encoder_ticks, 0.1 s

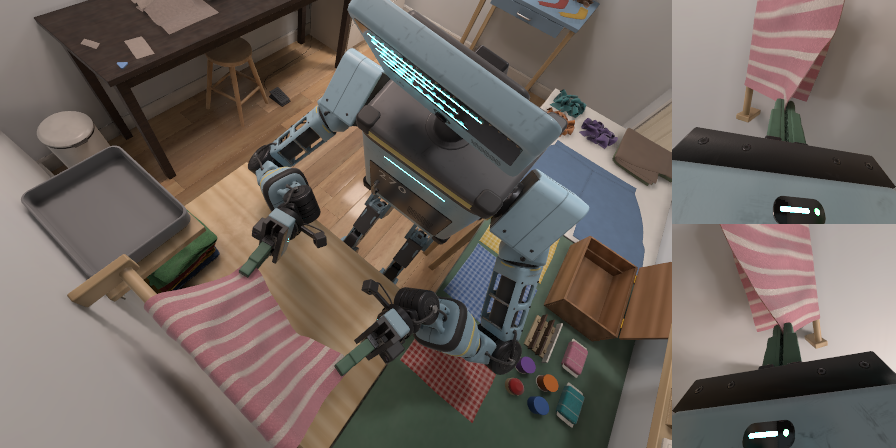R joints 58 28 -44 130 -25 -56 -37, 551 -106 1158, 95 23 23, -24 -1 97, 2. L joints 56 32 -41 131 -24 -54 -35, 555 131 1153, 95 -22 23, 23 -2 -97, 2. Torso joints 441. Base. Camera 633 83 1709, -43 -22 -87, -65 75 14
2713,2366,1553,3531,1762,1407,1624,2,2690,2409,1583,3536,1774,1439,1654,2,441,0,0,2048

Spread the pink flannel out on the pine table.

2742,2363,1555,3585,1854,1298,1583,0,2729,2420,1582,3593,1886,1330,1613,0,441,0,0,2048
